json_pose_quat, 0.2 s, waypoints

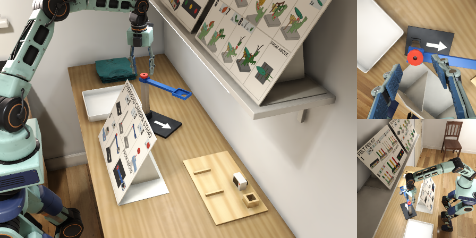R 544 348 1033, 3 1 -100, 87 -49 2, 62. Base. Camera 225 -1049 1788, 27 77 -58, 95 -32 0
{"arm": {"position": [0.544, 0.348, 1.033], "rotation": [0.002, 0.863, 0.504, 0.016], "gripper": 0.062}, "base": [0.000, 0.000, 0.000]}

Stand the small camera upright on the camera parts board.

{"arm": {"position": [0.551, 0.315, 1.042], "rotation": [0.017, 0.833, 0.549, 0.065], "gripper": 0.070}}
